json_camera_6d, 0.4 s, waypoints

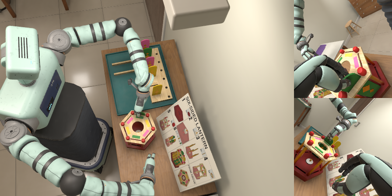R 11 296 1221, 3 7 100, 29 -95 6, 25, tips 13 21 104, 18 58 105, 3 59 105. L -39 73 1333, 4 44 90, 23 -88 42, 0, tips 13 -32 104, 20 -45 105, 6 -45 105. Base. Camera 1439, 2 -39 -92
{"right": {"position": [0.011, 0.296, 1.221], "rotation": [-0.956, -0.287, 0.054, 0.290, -0.955, 0.062], "gripper": 0.025, "thumb": [0.013, 0.021, 0.104], "index": [0.018, 0.058, 0.105], "middle": [0.003, 0.059, 0.105]}, "left": {"position": [-0.039, 0.073, 1.333], "rotation": [-0.972, -0.192, 0.138, 0.233, -0.878, 0.418], "gripper": 0.000, "thumb": [0.013, -0.032, 0.104], "index": [0.020, -0.045, 0.105], "middle": [0.006, -0.045, 0.105]}, "base": [0.000, 0.000, 0.000]}

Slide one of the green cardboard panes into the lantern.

{"right": {"position": [0.011, 0.297, 1.221], "rotation": [-0.956, -0.288, 0.054, 0.291, -0.955, 0.062], "gripper": 0.025, "thumb": [0.013, 0.021, 0.104], "index": [0.018, 0.058, 0.105], "middle": [0.004, 0.059, 0.105]}, "left": {"position": [-0.039, 0.078, 1.344], "rotation": [-0.972, -0.191, 0.138, 0.232, -0.879, 0.417], "gripper": 0.000, "thumb": [0.014, -0.040, 0.102], "index": [0.019, -0.042, 0.104], "middle": [0.005, -0.041, 0.103]}, "base": [0.000, 0.000, 0.000]}
